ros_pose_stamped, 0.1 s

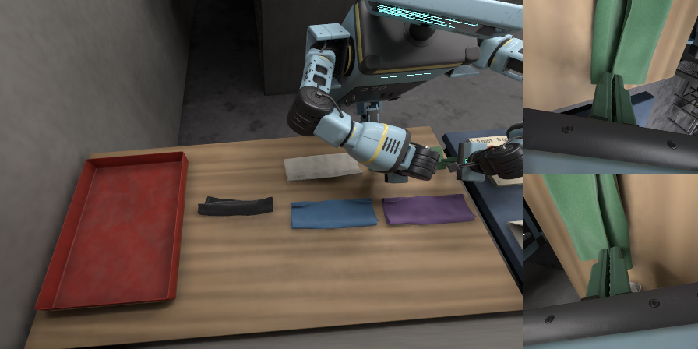R 407 -103 880, -54 0 -84, 84 -4 -54, 2. L 424 117 879, -54 0 -84, -83 14 53, 2. Base. Camera 826 -511 1597, -51 1 -86, 9 100 -4
right_pose: {position: {x: 0.4074, y: -0.1029, z: 0.8796}, orientation: {x: -0.691, y: -0.666, z: 0.202, w: 0.195}}
right_gripper: {position: 0.0020}
left_pose: {position: {x: 0.4244, y: 0.1171, z: 0.8790}, orientation: {x: 0.631, y: -0.723, z: -0.184, w: 0.213}}
left_gripper: {position: 0.0021}
base: {forward: 0.0000, left: 0.0000, turn_left: 0.000}

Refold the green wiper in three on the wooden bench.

right_pose: {position: {x: 0.4128, y: -0.1037, z: 0.8770}, orientation: {x: -0.693, y: -0.656, z: 0.217, w: 0.203}}
right_gripper: {position: 0.0044}
left_pose: {position: {x: 0.4302, y: 0.1168, z: 0.8767}, orientation: {x: 0.633, y: -0.716, z: -0.195, w: 0.221}}
left_gripper: {position: 0.0045}
base: {forward: -0.0001, left: 0.0000, turn_left: 0.000}
